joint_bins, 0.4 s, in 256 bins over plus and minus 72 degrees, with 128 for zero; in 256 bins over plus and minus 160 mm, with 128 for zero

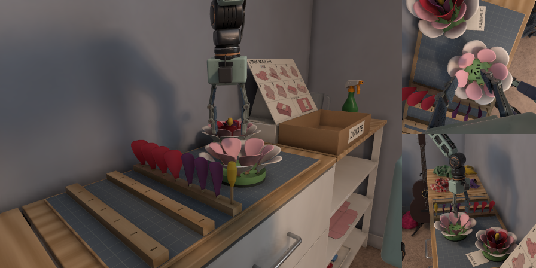R joints -5 38 -29 104 21 38 24, 515 -178 951, 7 -11 -99, -85 -53 0, 66. Torso joints 415. Base. Camera 75 369 1108, 69 -68 -25, -71 -70 -3

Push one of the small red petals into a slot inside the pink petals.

131 130 146 117 118 137 93 122 128 128 128 128
